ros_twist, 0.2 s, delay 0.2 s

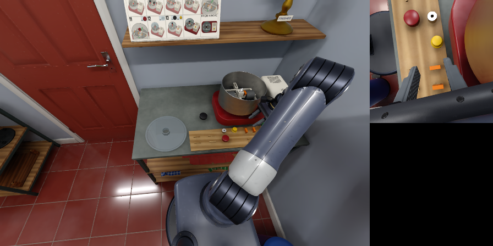R 432 -285 127, 1 46 -89, 99 10 6, 42. Base. Camera 13 144 773, 57 -6 -82, -11 -99 0

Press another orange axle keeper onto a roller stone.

twist: {linear: {x: 0.004, y: 0.004, z: -0.046}, angular: {x: 0.01, y: 0.04, z: -0.03}}
gripper: {position: 0.042}
cmd_vel: {linear: {x: 0.000, y: 0.000}, angular: {z: 0.00}}
